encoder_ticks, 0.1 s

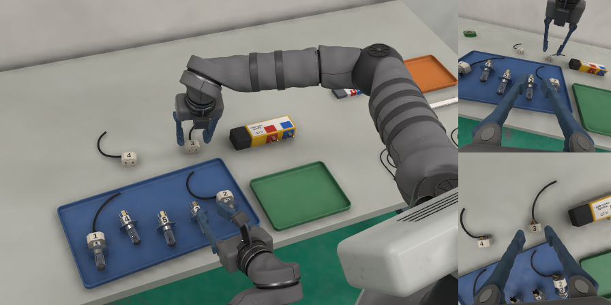R joints 82 60 -96 88 -136 88 55, 594 -462 69, 18 -20 -96, -74 -67 0, 46. L joints 43 -7 -94 95 2 -89 103, 435 -286 79, 81 -48 -34, -52 -86 -1, 31. Camera 114 359 1056, 29 -61 -74, -86 -50 8
2985,2727,955,3051,505,3052,2679,46,2534,1966,974,3135,2071,1040,3219,31

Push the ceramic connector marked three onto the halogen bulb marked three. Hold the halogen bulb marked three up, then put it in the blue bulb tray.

2985,2727,955,3051,505,3052,2679,46,2523,1973,965,3128,2033,1040,3244,31
